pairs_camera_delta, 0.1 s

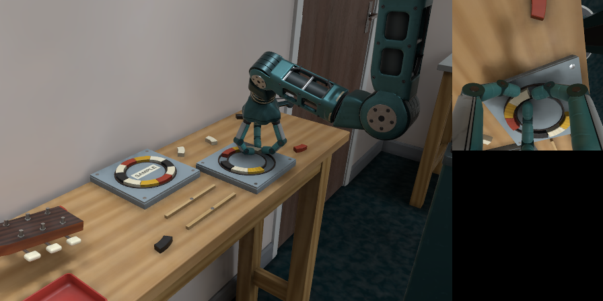R 81 5 1089, -3 89 45, 3 45 -89, 23, tips 0 -22 137, 14 8 134, -19 11 137. Base. Camera 508, 3 -89 -45

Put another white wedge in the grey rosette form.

position x=+0 y=+0 z=+0 grip=+2 thumb thumb_x=+0 thumb_y=+0 thumb_z=+0 index index_x=+3 index_y=+1 index_z=+1 middle middle_x=+0 middle_y=+0 middle_z=+0 | base forward=+0 left=+0 turn_left=+0.0
